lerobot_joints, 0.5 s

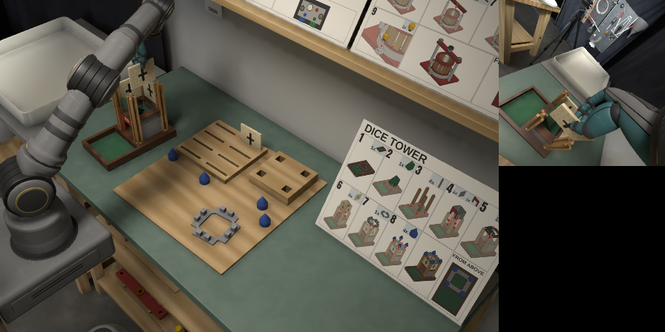R joints 14 43 52 63 -3 73 -64, 511 213 276, -3 -8 -100, 0 100 -8, 2, tips 13 30 104, 18 45 103, 4 44 99. Torso joints 577. Base. Camera -201 -939 1119, 51 53 -68, 71 -70 0
{"j1.pos": 14.2, "j2.pos": 42.7, "j3.pos": 51.9, "j4.pos": 63.4, "j5.pos": -2.6, "j6.pos": 73.5, "j7.pos": -63.9, "grip.pos": 3, "thumb_x.pos": 13.1, "thumb_y.pos": 29.6, "thumb_z.pos": 104.4, "index_x.pos": 17.6, "index_y.pos": 45.0, "index_z.pos": 103.0, "middle_x.pos": 4.4, "middle_y.pos": 43.6, "middle_z.pos": 99.4, "t1.pos": 577.4, "forward.pos": 0.0, "left.pos": 0.0, "turn_left.pos": 0.0}

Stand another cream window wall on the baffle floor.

{"j1.pos": 9.2, "j2.pos": 44.8, "j3.pos": 48.9, "j4.pos": 59.8, "j5.pos": -6.7, "j6.pos": 77.2, "j7.pos": -62.3, "grip.pos": 0, "thumb_x.pos": 13.2, "thumb_y.pos": 35.0, "thumb_z.pos": 102.8, "index_x.pos": 17.0, "index_y.pos": 42.4, "index_z.pos": 101.6, "middle_x.pos": 3.9, "middle_y.pos": 41.3, "middle_z.pos": 98.7, "t1.pos": 577.4, "forward.pos": 0.0, "left.pos": -0.2, "turn_left.pos": 0.0}
